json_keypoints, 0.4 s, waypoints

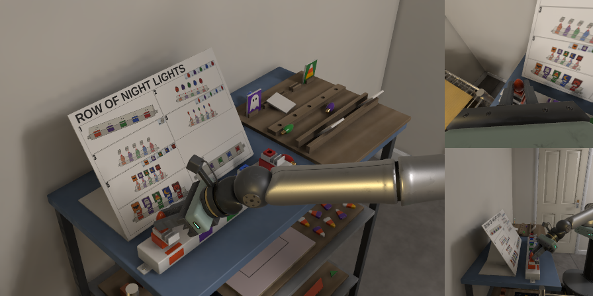R 834 348 960, 82 6 -56, 7 -100 0, 21. Base. Camera 493 1015 1703, 24 -76 -61, -95 -30 0
{"arm": {"points": [735.1, 340.7, 1027.4, 832.5, 368.2, 959.8, 835.4, 327.3, 959.7]}, "base": [0.0, 0.0, 0.000]}

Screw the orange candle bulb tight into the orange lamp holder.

{"arm": {"points": [737.9, 372.7, 1025.7, 839.1, 367.2, 958.7, 830.2, 330.6, 958.8]}, "base": [0.1, 0.0, 0.000]}
